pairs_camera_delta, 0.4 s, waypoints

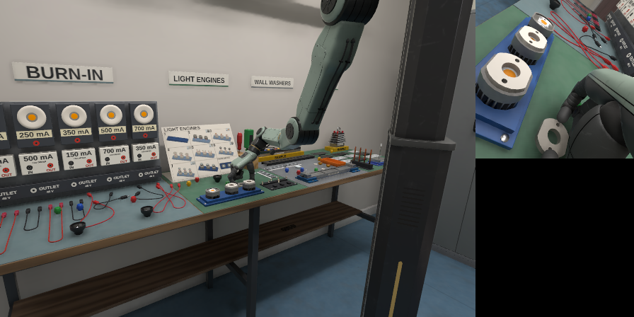R 17 126 1275, -4 97 23, -91 6 -41, 26, tips 22 25 129, 22 87 131, 8 52 83, -13 49 75. Base. Camera 1233, 2 -97 -24

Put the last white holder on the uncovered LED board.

position x=+0 y=-5 z=-2 rotation rx=+0.0 ry=+0.0 rz=-0.1 grip=-15 thumb thumb_x=+0 thumb_y=+7 thumb_z=-2 index index_x=+1 index_y=-6 index_z=-2 middle middle_x=+0 middle_y=+0 middle_z=-6 ring ring_x=+0 ring_y=+1 ring_z=-4 | base forward=+0 left=+0 turn_left=+0.0
